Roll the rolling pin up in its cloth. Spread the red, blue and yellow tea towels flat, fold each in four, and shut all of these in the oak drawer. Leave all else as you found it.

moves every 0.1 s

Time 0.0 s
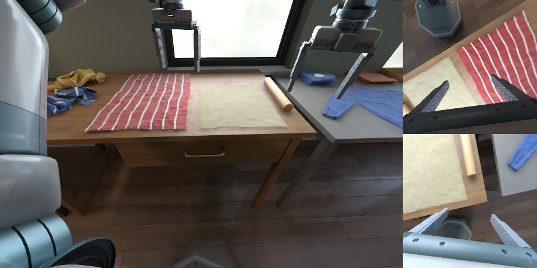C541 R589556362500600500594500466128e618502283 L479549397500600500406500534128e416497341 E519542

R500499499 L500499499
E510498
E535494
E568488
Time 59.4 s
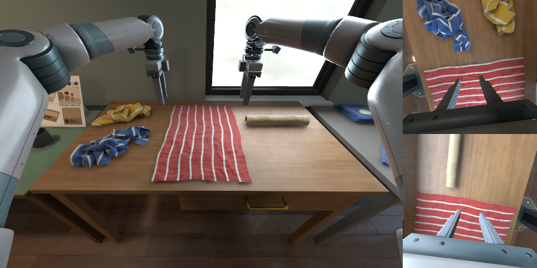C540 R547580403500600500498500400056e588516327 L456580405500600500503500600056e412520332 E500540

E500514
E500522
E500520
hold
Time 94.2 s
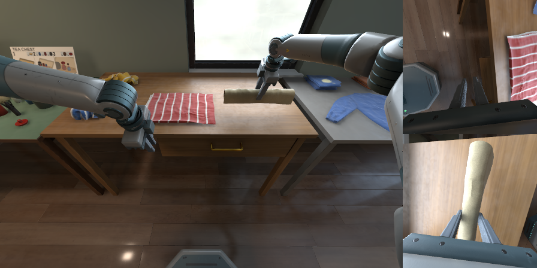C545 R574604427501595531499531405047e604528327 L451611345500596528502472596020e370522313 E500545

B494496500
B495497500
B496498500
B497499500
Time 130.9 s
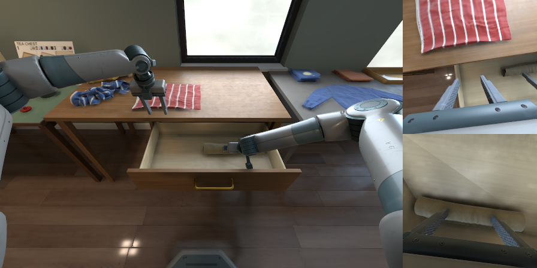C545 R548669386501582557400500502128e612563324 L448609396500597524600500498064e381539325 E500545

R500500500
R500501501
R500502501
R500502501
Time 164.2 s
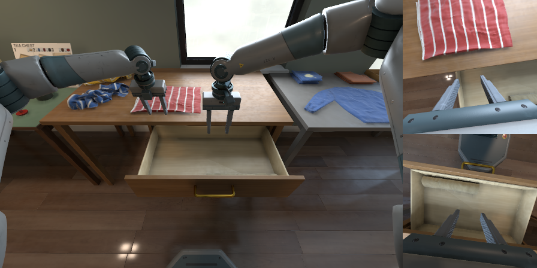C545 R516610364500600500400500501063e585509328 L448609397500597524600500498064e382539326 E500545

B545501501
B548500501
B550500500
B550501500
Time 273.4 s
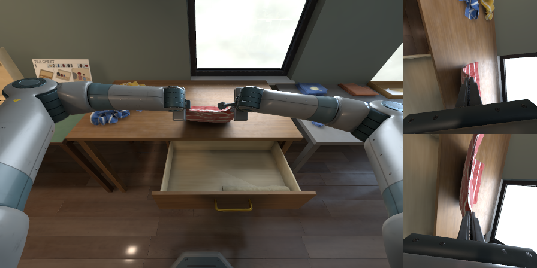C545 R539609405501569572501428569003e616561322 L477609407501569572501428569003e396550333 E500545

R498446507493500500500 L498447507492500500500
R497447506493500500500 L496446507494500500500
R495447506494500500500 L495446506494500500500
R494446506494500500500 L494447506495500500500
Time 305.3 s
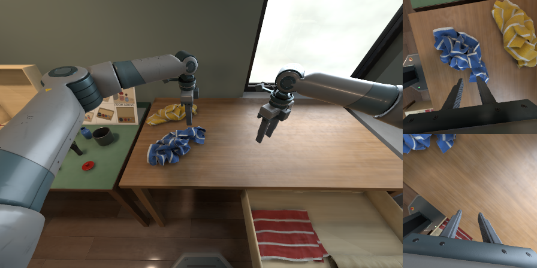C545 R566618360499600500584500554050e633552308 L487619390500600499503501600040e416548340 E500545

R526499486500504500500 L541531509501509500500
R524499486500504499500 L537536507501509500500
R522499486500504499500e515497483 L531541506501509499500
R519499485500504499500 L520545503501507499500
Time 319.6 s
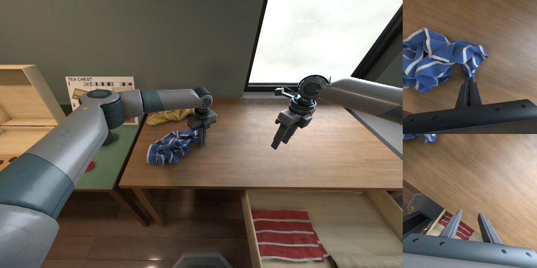C545 R579618352500600500588500548050e643552296 L500646382500600501587500549003e427564341 E500545

L502450491503503500500e492470501
L499449493504503500500e492468501
L498448495505504500500e492469501
L497449496505504500500e492469499
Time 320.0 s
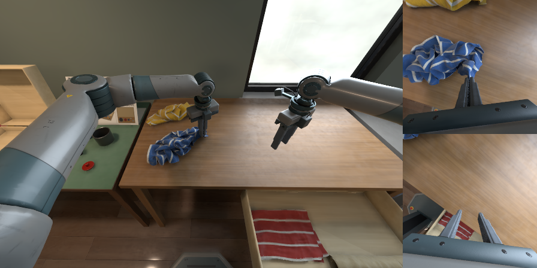C545 R579618352500600500588500548050e644552296 L500629380500600507589497545003e423553341 E500545

L498448497505504500500
L497449497505504500500
L497448498505504501500
L496448499505505501500
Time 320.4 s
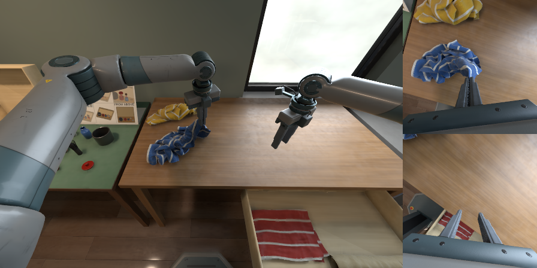C545 R579617352500600500588500548050e644552296 L500610380500599513591495541003e420542340 E500545

L495448500505506501500
L494449501506507501500e495470495
L492449502506507502500e495469494
L490449502506507502500e494469493
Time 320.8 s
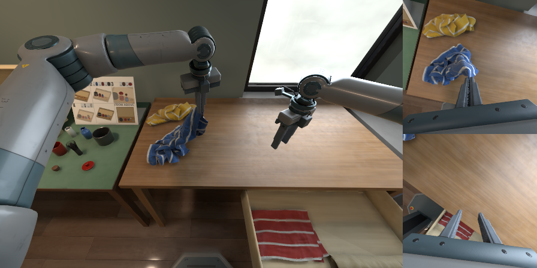C545 R579618352500600500588500548050e644552296 L498593381500598520594494533003e418532338 E500545

L489449503506507502500
L487449504506508502500
L487450504506508502500
L486451504506508502500
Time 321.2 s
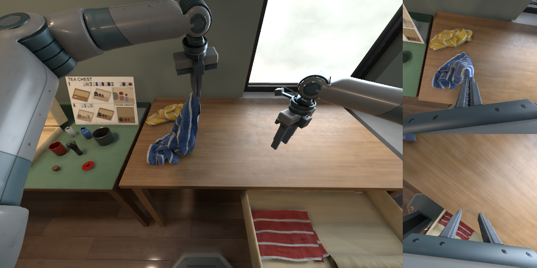C545 R579618352500600500588500548050e644552296 L494576382500596527597494523003e415522335 E500545

L485452505506507502500
L485454506506506501500e491478490
L487462505505505501500e493481491
L490470504504504501500
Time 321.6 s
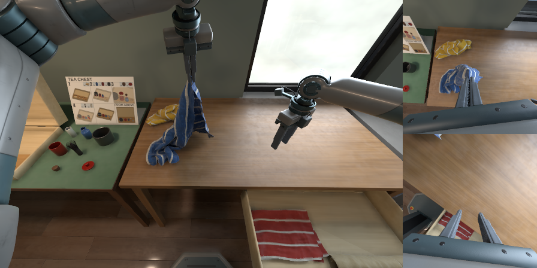C545 R579618352500600500588500548050e644552296 L489562385501594533599494516003e411514332 E500545

L493483501
L496491500
hold
L499499499
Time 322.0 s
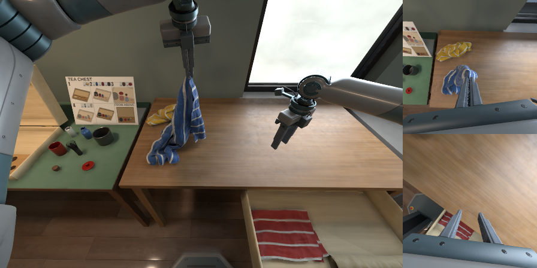C545 R579618352500600500588500548050e644552296 L488558385500594534599494514003e410512331 E500545

hold
hold
hold
hold
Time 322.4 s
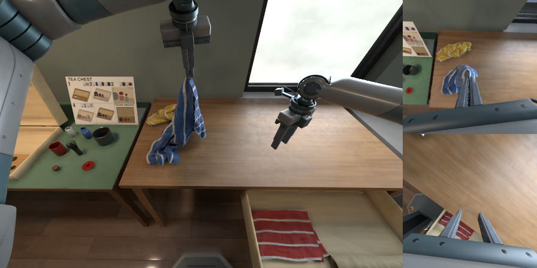C545 R579618352500600500588500548050e644552296 L488558385500594534599494515003e410512331 E500545

R499496499e498497502 L499496499e501499501
R499490499e498491502 L499490499e501493501
R499482499e498484502 L499482498e501485501
R499475498e498478502 L499475498e501478501
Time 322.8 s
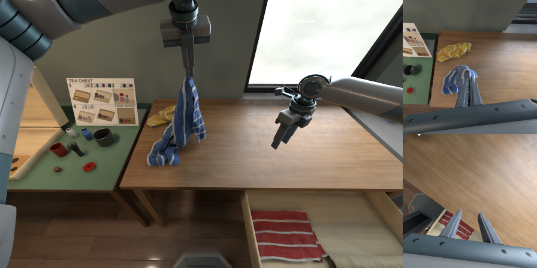C545 R579617352500600500588500548050e644553296 L488558385500594534599494515003e410513331 E500545

R499468498e498473502 L499469498e502474501
R499466499e498471502 L498466499e502472500
R499468499e498473503 L498468499e502474500
R499473499e498476503 L498473499e502476501
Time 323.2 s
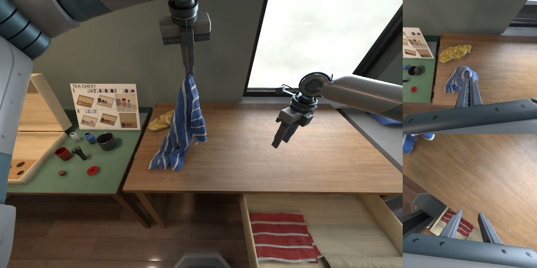C545 R579616352500600500588500548050e644552296 L488557385500594534599494514003e411512331 E500545

R499475499e498476502 L499475499e501477501
R499475499e498476502 L499475499e501477501
R499474499e498476502 L499474498e501477501
R499474499e498476502 L499474498e501477501
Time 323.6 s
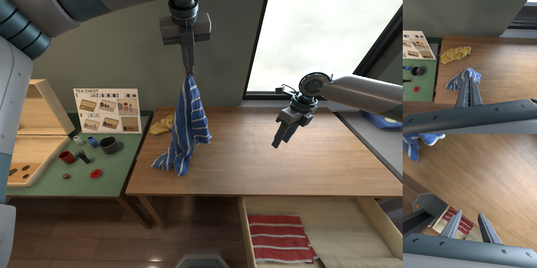C545 R579616352500600500588500548050e644552296 L488557385500594534599494514003e411512330 E500545

R499474499e498476502 L499473498e501476501
R499474499e498475502 L498474499e501476501
R499474499e498475502 L498474499e501476501
R499475499e498476502 L498475499e501477501
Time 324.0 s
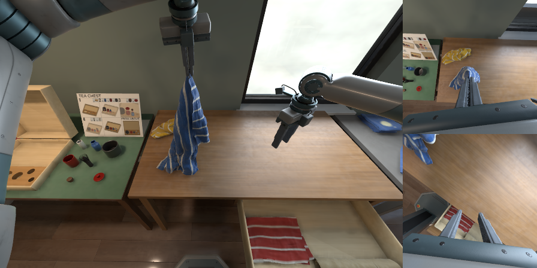C545 R579616352500600500588500548050e644552296 L488557385500594534599494515003e411512330 E500545

R498478499e498478502 L499478498e501479502
R499485498e498483502 L499485498e501485502
hold
hold
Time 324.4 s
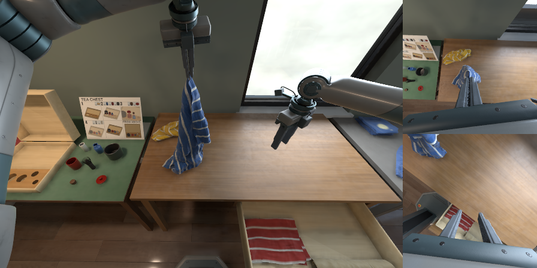C545 R579618352500600500588500548050e644552296 L488558385500594534599494515003e410512331 E500545

R499498499
hold
hold
hold
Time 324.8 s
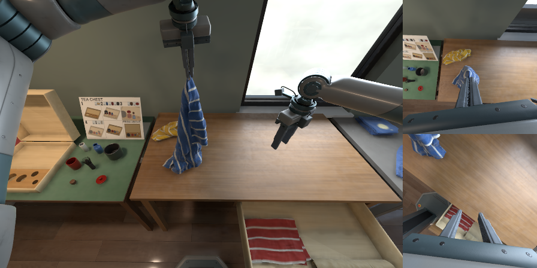C545 R579617351500600500588500548050e644552296 L488558385500594534599494515003e410512330 E500545

hold
B501494500
B501483500
B502471500
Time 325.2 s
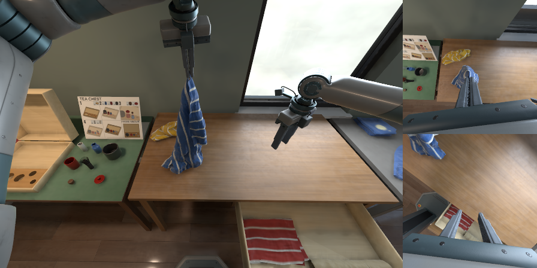C545 R580617351500600500588499548050e645552296 L489558385501594534599494515003e411512331 E500545

B502462499
B503453498
B503447498
B503442499
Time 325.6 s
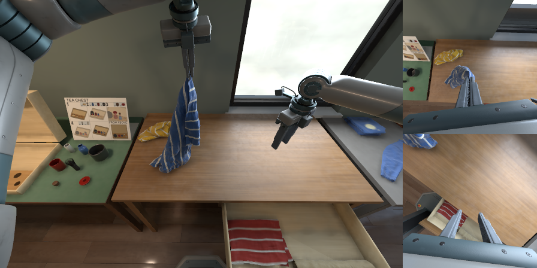C545 R579617351500600500588500548050e640552296 L488558385500594534599494514003e407512330 E500545

B503440499
B503439499
B503440499
B503442499
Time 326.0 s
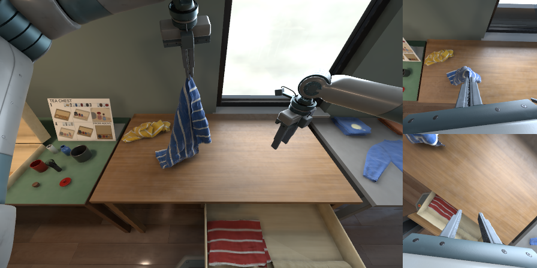C545 R579617351500600500588500548050e640552296 L488558385500594534599494515003e407512330 E500545

B503447499
B503454499
B502463499
B501473499
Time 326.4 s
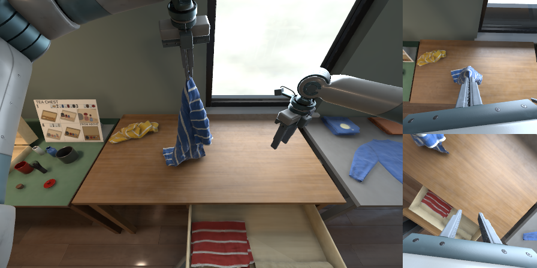C545 R578618351499600500588500548050e640551296 L487558385500594534599495515003e407512330 E500545

B501483499
hold
hold
hold
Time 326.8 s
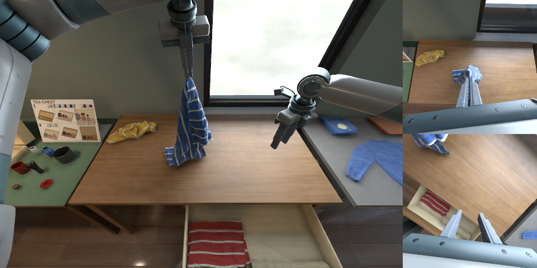C545 R578617351500600500588500548050e643551296 L488558385500594534599494515003e409512330 E500545

hold
hold
hold
hold
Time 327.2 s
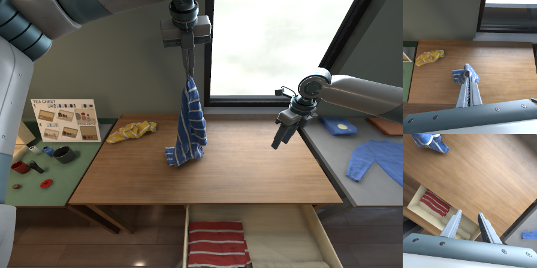C545 R579617351500600500588500548050e643552296 L488558385500594534599494514003e410512331 E500545

hold
hold
hold
hold
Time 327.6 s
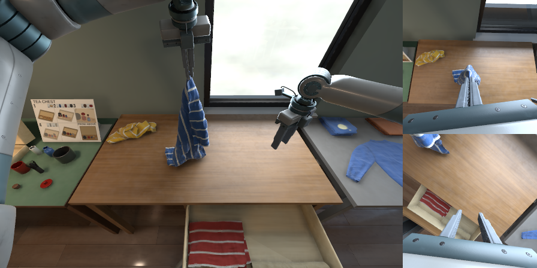C545 R579617351500600500588500548050e644551296 L488558385500594534599494515003e410512330 E500545

hold
hold
hold
hold
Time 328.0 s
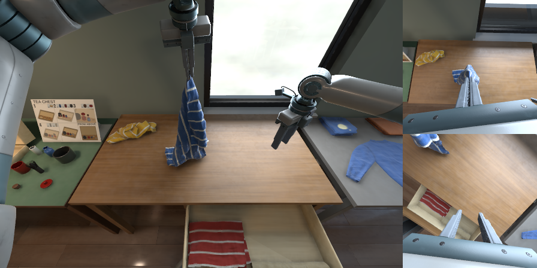C545 R579617351500600500588500548050e644552296 L488558385500594534599494515003e410512330 E500545

hold
hold
hold
hold
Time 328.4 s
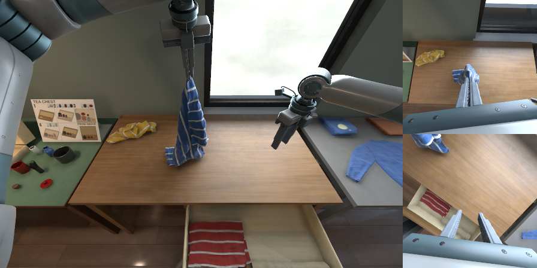C545 R579617351500600500588500548050e644551296 L488558385500594534599494515003e410512330 E500545

hold
hold
hold
hold
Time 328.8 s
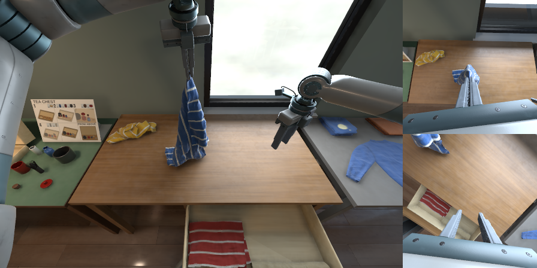C545 R579617351500600500588500548050e644551296 L488558385500594534599494515003e410512330 E500545

hold
hold
hold
hold
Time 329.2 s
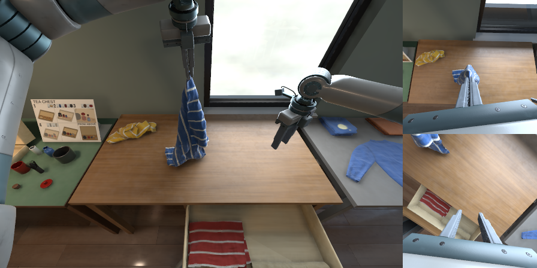C545 R579617351500600500588500548050e644551296 L488558385500594534599494515003e410512330 E500545

hold
hold
hold
hold
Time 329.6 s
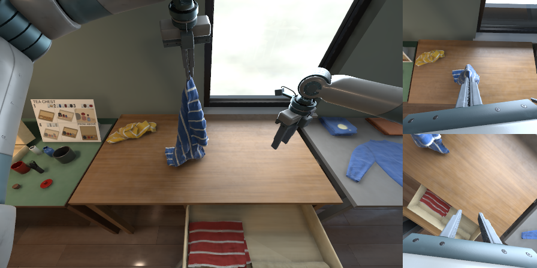C545 R579617351500600500588500548050e644551296 L488558385500594534599494515003e410512330 E500545

hold
hold
hold
hold
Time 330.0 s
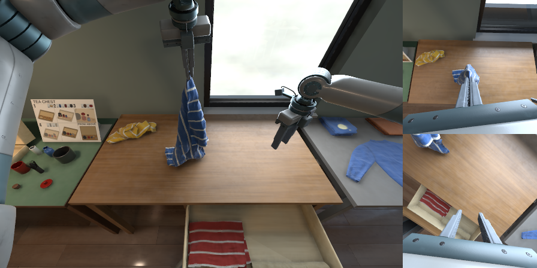C545 R579617351500600500588500548050e644551296 L488558385500594534599494515003e410512330 E500545

hold
hold
hold
hold
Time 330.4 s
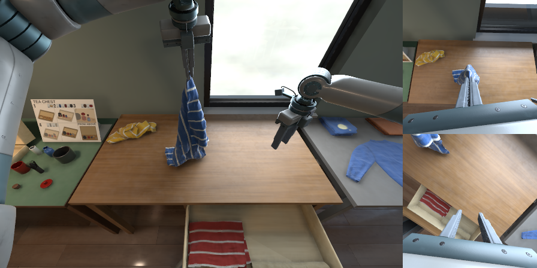C545 R579617351500600500588500548050e644551296 L488558385500594534599494515003e410512330 E500545

hold
hold
hold
hold
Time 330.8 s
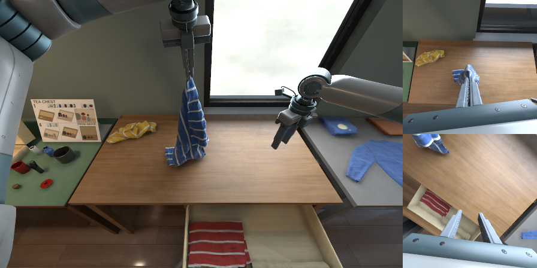C545 R579617351500600500588500548050e644551296 L488558385500594534599494515003e410512330 E500545

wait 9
R496498500502500501500 L498496500501499499500
R493498501503500502500 L499492502501497498500
R488498503506501503500 L499487505501494497500
R485497505508501504500 L499483507502492497500
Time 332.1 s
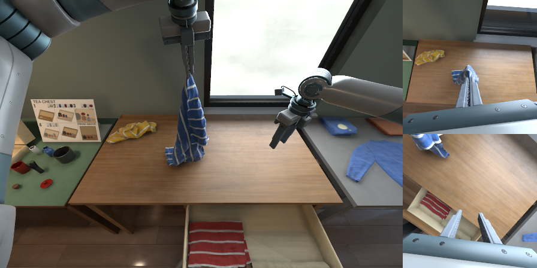C545 R577617352497600505588500547050e644552295 L488556386501594535598492519003e411511330 E500545

R481497507510501505500 L499479509503490496500
R478496508512501506500 L499475511503489495500
R475496509514502507500 L499473512503487494500
R474496510515502507500 L499472513504486494500
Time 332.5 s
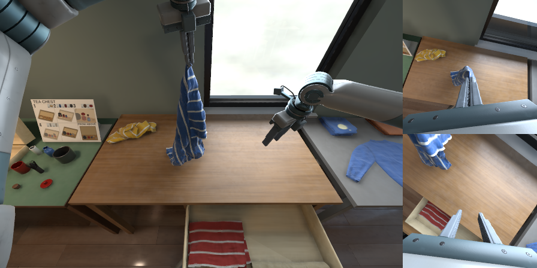C545 R569616356491598519589499546050e645553294 L489548391501593538594485532003e413508330 E500545

R473495510515502508500 L500472514504486494500
R473495510515502508500 L499472514504486494500
R474495509515502508500 L499474514504485493500
R474495509515502508500 L499476513504485493500e511489497
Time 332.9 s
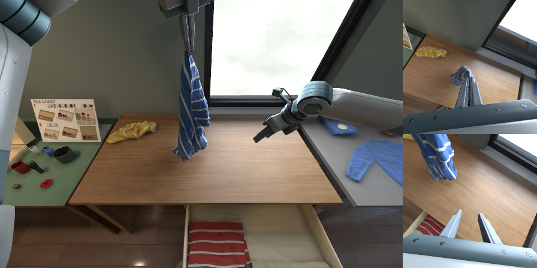C545 R561615360483592537590499543050e645556293 L489539396501591542585477547003e416504329 E500545

R475495508516502508500 L499478513504485493500
R475495508516502508500 L499479513504486494500
R477496507515501507500 L499482512504486493500
R477496506514501507500e498512501 L499483512504486493500
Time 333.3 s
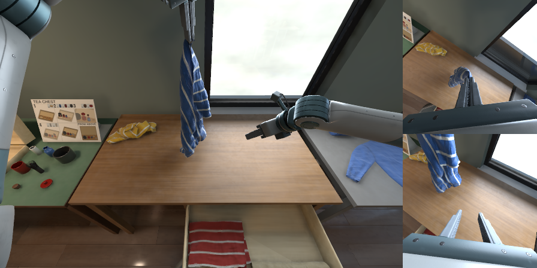C545 R553614363477582553591499541050e646560292 L489532401501589546574468559003e419501328 E500545

R478496505512502506500 L499485512504485492500
R478496504510502505500 L499486512504485492500
R479497504509502504500 L499487512503486491500
R479497504509502503500 L500487511503486491500
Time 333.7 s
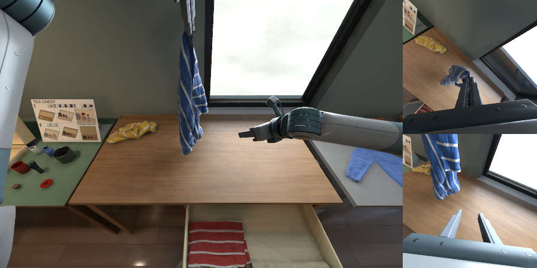C545 R546613365474573563592500539050e644564294 L489528406502587549559460570003e422500327 E500545

R480497504510503503500 L500487511503486490500
R480497504510503503500 L500487511503486491500
R481497504510503503500 L499488511503486491500
R480496504509502503500 L499488510503486491500
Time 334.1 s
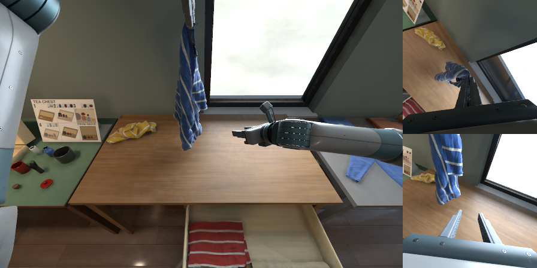C545 R539612367474564572593498536050e640570298 L490524410503585552542452577003e425499327 E500545

R481497504509502503500 L499489510503486490500
R481497503509502503500 L499489510503486490500
R481498503509502504500e486518509 L499490510503486491500
R482497503510503504500e485518510 L499490510502486491500
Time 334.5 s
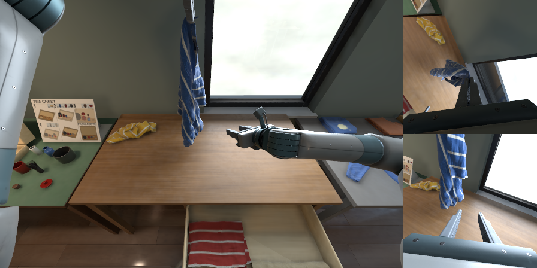C545 R533612369473555579594499533050e635577302 L490520414503584555522446581003e427499327 E500545

R482497503510503503500e484519509 L500491510502486491500e514497499
R483496502509503503500 L499491510503486491500
R483496502509502503500 L499492509503486491500
R483496502509502503500 L499492509503486491500
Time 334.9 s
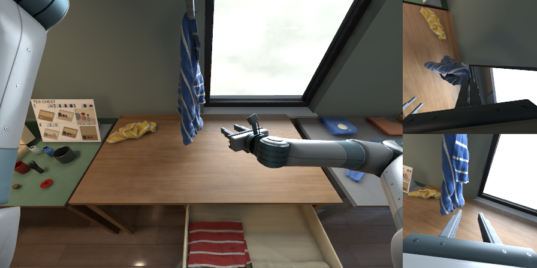C545 R528611370474545585595499530050e630583305 L490518418503582557502443582003e430497327 E500545

R483497501510502503500 L499493509503486490500
R484497501510503503500 L499493509503486490500
R485498501509503504500 L498495509503486491500
R486498500508502503500 L499495508502487492500
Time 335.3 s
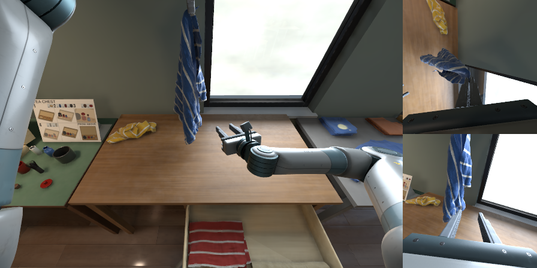C545 R522610371475535590596499527050e624591307 L491516422502580560482441579003e433497327 E500545

R488498499508502503500 L499497506502489493500
R490497499507502502500 L499497505502490494500
R492498499505501502500 L499498503502492495500
R494498500504501501500 L499498502501494496500
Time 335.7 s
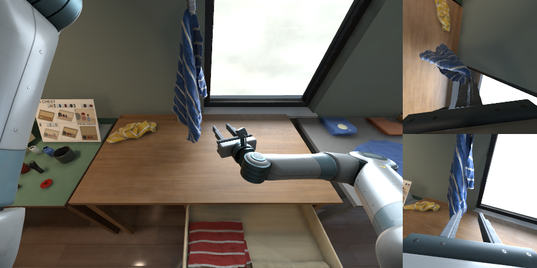C545 R519610371476527593597500525050e620597307 L491515424501579561469442575003e435498327 E500545

L499499500
hold
hold
hold
